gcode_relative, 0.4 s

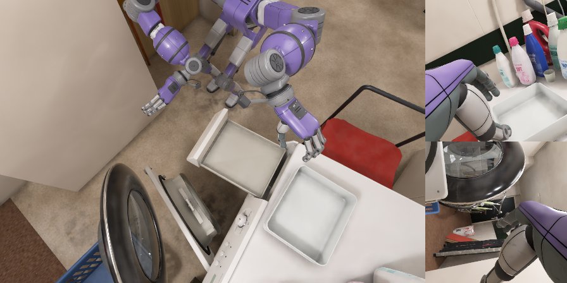R 613 116 807, 65 -52 -55, 76 50 43, 96, tips 15 -12 123, 21 106 124, 4 106 125, -13 107 122. L 514 652 1097, 18 36 -91, 4 -93 -36, 51, tips 15 -14 124, 21 -80 125, 4 -80 125, -12 -81 122. Camera 780 627 1691, -22 -23 -95, -67 74 -2

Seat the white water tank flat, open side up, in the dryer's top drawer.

T1 G91 G1 X0.2 Y0.1 Z-35.7
T2 G91 G1 X-0.3 Y0.1 Z-35.7 A0.0 B0.0 C0.0 S51.5
